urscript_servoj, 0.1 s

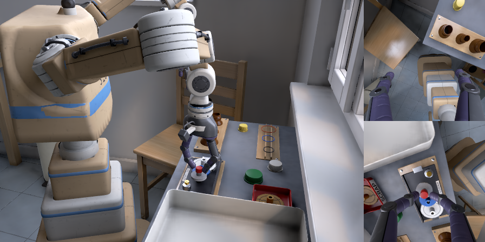R joints 121 45 -120 124 -72 11 31, 340 -300 833, 0 0 -100, -70 71 0, 20, tips 0 -19 146, 0 18 147. L joints 129 12 -113 100 -70 32 -93, 387 135 922, 0 0 -100, 0 -100 0, 126, tips 0 75 146, 0 -74 147. Torso joints 390. Base. Camera 160 -1008 1311, 17 89 -43, 98 -19 0
servoj([2.1154, 0.7859, -2.0858, 2.1601, -1.2500, 0.1889, 0.5434]) # right
rq_move(214) # right
set_thumb([0.000, -0.019, 0.146]) # right
set_index([0.000, 0.018, 0.147]) # right
servoj([2.2516, 0.2104, -1.9657, 1.7452, -1.2161, 0.5534, -1.6285]) # left
rq_move(0) # left
set_thumb([0.000, 0.075, 0.146]) # left
set_index([0.000, -0.074, 0.147]) # left
set_torso([0.390])
set_base([0.000, 0.000, 0.0000])

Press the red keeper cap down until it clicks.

servoj([2.1459, 0.7900, -2.0696, 2.1614, -1.2717, 0.2272, 0.5683]) # right
rq_move(210) # right
set_index([0.000, 0.019, 0.147]) # right
set_base([0.000, 0.000, 0.0002])
